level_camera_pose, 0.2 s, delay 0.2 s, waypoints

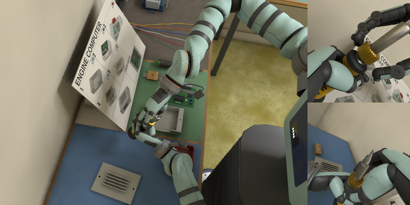R 39 743 367, -14 97 -22, -74 -25 -62, 37, tips 13 14 105, 18 64 105, 3 64 105. L 10 777 412, -17 -20 96, 97 14 20, 0, tips 12 -41 100, 17 -34 102, 3 -37 102. Base. Camera 1736, 6 86 50, 100 -6 0
R510686342486597478426475438037t500500500i500500500m500500500 L503694353483480596597514520000t500500500i500500500m500500500 B500500500

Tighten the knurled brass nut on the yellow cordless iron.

R510685342498600494460494408036t501500500 Lt515471480i497525480m501509494 B500501500
